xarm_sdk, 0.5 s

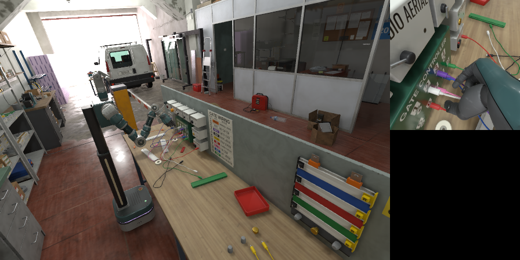R 542 -248 1073, 53 14 -83, 3 -99 -15, 15, tips 15 26 125, 15 68 125, 7 43 74, -10 40 66, -22 39 59. Base. Camera 12 -1770 1763, 39 81 -44, 87 -48 -11
arm.set_servo_cartesian([542.2, -248.1, 1072.9, -169.7, -32.0, -4.1])
arm.set_gripper_position(130)
arm.move_thumb(14.9, 26.0, 124.7)
arm.move_index(14.6, 68.2, 125.0)
arm.move_middle(6.7, 43.1, 73.9)
arm.move_ring(-9.8, 40.0, 65.6)
arm.move_little(-21.8, 39.5, 58.8)
base.move(0.0, 0.0, 0.0)

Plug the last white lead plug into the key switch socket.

arm.set_servo_cartesian([531.3, -248.4, 1081.4, -169.7, -31.9, -4.0])
arm.set_gripper_position(128)
arm.move_thumb(14.6, 25.8, 124.1)
arm.move_index(14.4, 67.6, 124.9)
arm.move_middle(6.6, 43.1, 73.4)
arm.move_ring(-9.9, 40.8, 65.3)
arm.move_little(-20.7, 39.5, 59.8)
base.move(-0.1, 0.0, 0.0)
